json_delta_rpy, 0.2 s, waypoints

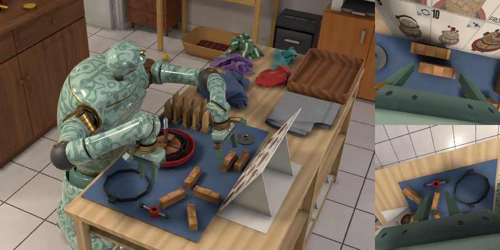R 536 -371 191, 0 1 -100, -100 0 0, 35. L 663 23 68, 26 1 -96, -2 -100 -1, 110. Base. Camera 1235 -1454 1297, -37 73 -57, 89 46 1

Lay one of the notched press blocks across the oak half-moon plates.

{"right": {"position": {"x": -0.1, "y": 0.0, "z": 0.1}}, "left": {"position": {"x": 0.7, "y": -1.1, "z": -7.8}}, "base": {"forward": 0.2, "left": 0.0, "turn_left": 0.0}}
